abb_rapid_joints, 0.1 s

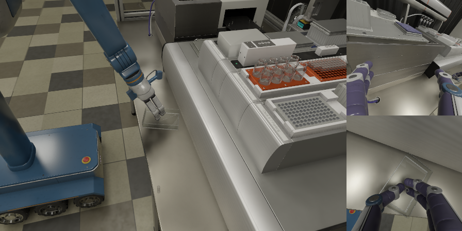R joints 126 25 106 51 15 -6, 579 -365 31, 41 -13 -90, 28 -92 26, 0, tips 0 -7 146, 12 8 146, -12 11 147. L joints 148 41 117 106 -30 -65, 631 236 256, 76 -53 -36, -47 -85 25, 126, tips 0 75 145, 12 -74 147, -12 -74 147. Torso joints 706. Camera 469 -932 589, 20 68 -70, 97 -25 3
T_ROB_R: MoveAbsJ [126.2,24.8,106.4,50.6,15.0,-5.9], vmax, fine, tool0;
T_ROB_R: g_MoveTo 0.0;
T_ROB_R: Set_thumb [0.0,-7.4,145.6];
T_ROB_R: Set_index [11.5,7.8,146.0];
T_ROB_R: Set_middle [-11.5,10.9,147.2];
T_ROB_L: MoveAbsJ [148.2,40.8,116.6,106.2,-29.8,-65.0], vmax, fine, tool0;
T_ROB_L: g_MoveTo 126.1;
T_ROB_L: Set_thumb [0.0,75.0,145.5];
T_ROB_L: Set_index [11.5,-74.1,146.6];
T_ROB_L: Set_middle [-11.5,-74.1,146.6];
Set_torso [706.3];

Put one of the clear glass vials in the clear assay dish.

T_ROB_R: MoveAbsJ [126.3,25.0,106.4,50.4,14.7,-6.4], vmax, fine, tool0;
T_ROB_R: g_MoveTo 3.1;
T_ROB_R: Set_thumb [0.0,-9.9,145.6];
T_ROB_R: Set_index [11.5,10.3,146.0];
T_ROB_R: Set_middle [-11.5,13.5,147.3];
T_ROB_L: MoveAbsJ [148.1,40.7,116.5,106.1,-29.9,-64.8], vmax, fine, tool0;
